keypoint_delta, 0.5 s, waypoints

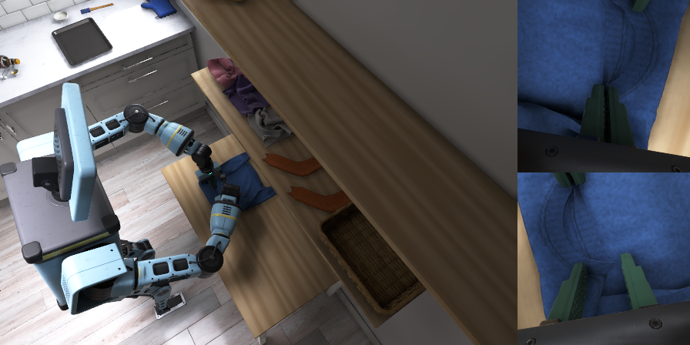R -169 1416 667, -18 95 27, 84 0 54, 36. L -231 1418 745, 16 95 -25, -85 0 -53, 3. Base. Camera 2236, -1 87 50, 100 1 0

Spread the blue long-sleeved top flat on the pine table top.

R498502499508500506491500495 L500501500503500502496500497 B500500500
